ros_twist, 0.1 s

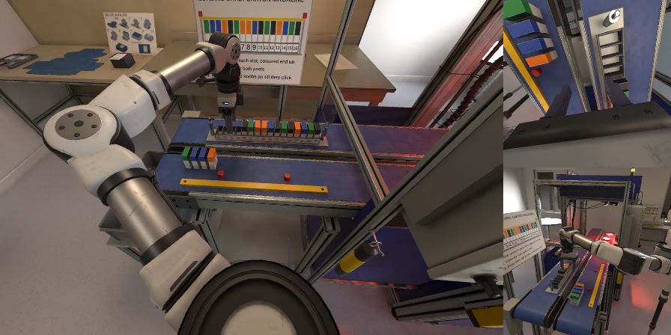R 779 119 1009, -1 0 -100, 100 1 -1, 62. Base. Camera 248 6 1394, 66 5 -75, 8 -100 0

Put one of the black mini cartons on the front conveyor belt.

twist: {linear: {x: 0.159, y: -0.094, z: -0.010}, angular: {x: 0.00, y: 0.00, z: 0.00}}
gripper: {position: 0.062}
cmd_vel: {linear: {x: 0.000, y: 0.000}, angular: {z: 0.00}}
